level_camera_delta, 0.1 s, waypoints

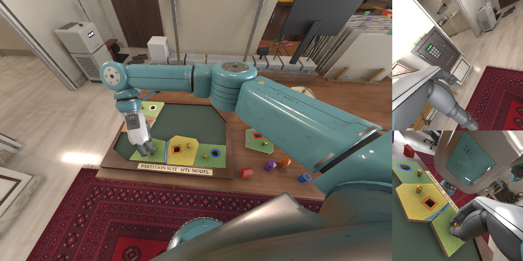R -155 390 212, 3 100 2, 18 1 -98, 4, tips 15 37 124, 24 54 125, 7 57 125. L -483 125 -315, 0 100 0, 87 0 -49, 96, tips 15 12 123, 21 -106 124, 4 -106 125. Base. Head -22 54. Camera 434, 0 81 58, 100 0 0

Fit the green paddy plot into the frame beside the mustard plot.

R502504498500500500496t501511496i499495498m500494497 L500500500500500500500 B500500500 E497497
